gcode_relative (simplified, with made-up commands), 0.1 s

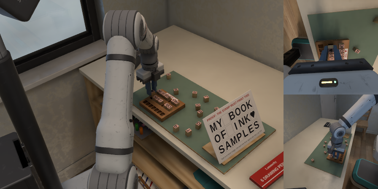R 436 427 67, 0 0 -100, 99 15 0, 18. Camera -80 -481 876, 36 70 -62, 86 -51 -8

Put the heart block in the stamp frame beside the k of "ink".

G91 G1 X-0.1 Y0.1 Z-3.1 A0.0 B0.0 C0.0 S0.0
